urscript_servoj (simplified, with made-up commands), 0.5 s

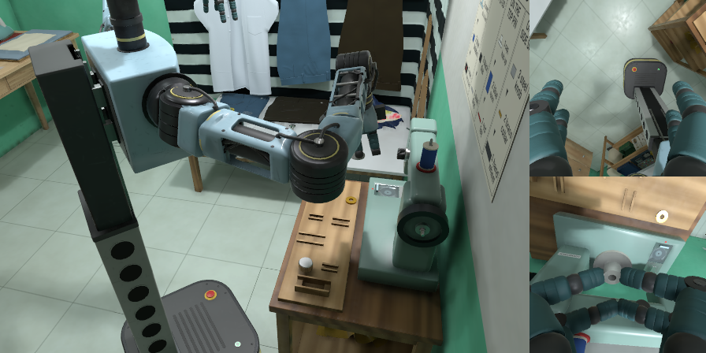R joints 77 66 -71 114 76 -97 -13, 470 -302 255, 16 -11 -98, 53 85 -1, 9, tips 19 -17 107, 19 8 107, -19 5 107, -19 -6 107. L joints 158 59 -127 105 126 -107 130, 381 292 475, 0 0 -100, 0 -100 0, 112, tips 19 66 131, 19 -66 131, -19 -66 131, -19 66 131. Torso joints 721. Base. Camera -116 -927 819, 36 72 -59, 87 -48 -5
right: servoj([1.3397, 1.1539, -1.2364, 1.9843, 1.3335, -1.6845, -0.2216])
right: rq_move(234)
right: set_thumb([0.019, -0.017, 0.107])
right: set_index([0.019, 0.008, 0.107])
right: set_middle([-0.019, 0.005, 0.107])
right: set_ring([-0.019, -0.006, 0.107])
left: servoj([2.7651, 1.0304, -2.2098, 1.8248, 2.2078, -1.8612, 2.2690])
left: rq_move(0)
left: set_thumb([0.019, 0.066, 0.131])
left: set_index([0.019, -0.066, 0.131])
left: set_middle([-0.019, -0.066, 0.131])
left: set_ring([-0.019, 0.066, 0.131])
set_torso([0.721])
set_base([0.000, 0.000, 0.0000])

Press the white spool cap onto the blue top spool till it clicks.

right: servoj([1.5383, 1.1333, -1.1742, 1.6289, 1.4197, -1.8091, -0.8207])
right: rq_move(255)
right: set_thumb([0.019, -0.013, 0.104])
right: set_index([0.019, 0.000, 0.102])
right: set_middle([-0.019, -0.004, 0.101])
right: set_ring([-0.019, 0.002, 0.101])
left: servoj([2.7638, 1.0281, -2.2097, 1.8222, 2.2077, -1.8608, 2.2678])
